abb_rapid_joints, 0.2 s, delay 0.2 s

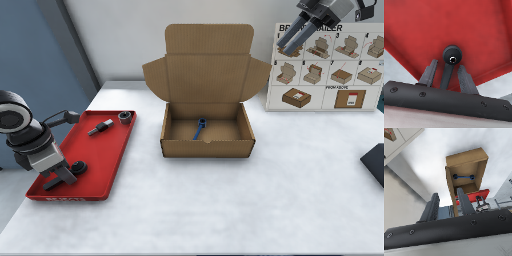R joints 110 32 -105 41 -46 95 -78, 581 -241 1060, 0 50 -87, -100 0 0, 38. L joints 63 77 -74 120 79 -83 -3, 352 330 821, 0 0 -100, -71 -71 0, 44. Torso joints 346. Base. Head 0 45. Camera 121 0 1222, 70 0 -71, 0 -100 0
T_ROB_R: MoveAbsJ [110.0,32.3,-104.6,41.0,-46.4,94.8,-78.0], vmax, fine, tool0;
T_ROB_R: g_MoveTo 38.3;
T_ROB_L: MoveAbsJ [62.6,77.2,-74.2,119.7,79.4,-83.4,-2.8], vmax, fine, tool0;
T_ROB_L: g_MoveTo 44.2;
Set_torso [346.4];
Set_base [0.0,0.0,0.0];
Set_head [0.1,45.2];

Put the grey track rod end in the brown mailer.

T_ROB_L: g_MoveTo 0.0;
Set_base [0.1,0.0,0.0];
